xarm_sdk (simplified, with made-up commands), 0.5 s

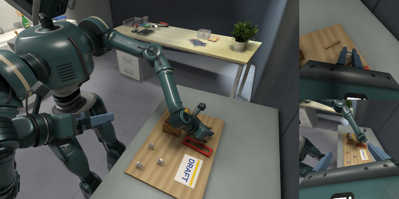R 383 -206 343, 18 88 -44, 93 -1 37, 110. L 652 154 53, 51 57 -65, 75 -66 0, 17. Base. Camera 691 -448 675, -38 69 -61, 89 46 -4
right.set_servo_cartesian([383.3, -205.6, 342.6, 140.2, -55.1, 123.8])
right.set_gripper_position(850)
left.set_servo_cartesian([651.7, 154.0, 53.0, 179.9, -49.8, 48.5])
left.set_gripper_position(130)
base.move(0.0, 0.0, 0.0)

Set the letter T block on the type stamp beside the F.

right.set_servo_cartesian([383.0, -205.5, 342.8, 140.2, -55.1, 123.8])
left.set_servo_cartesian([630.1, 162.3, 120.3, 179.5, -48.8, 32.5])
left.set_gripper_position(0)
base.move(-0.1, -0.1, 0.0)
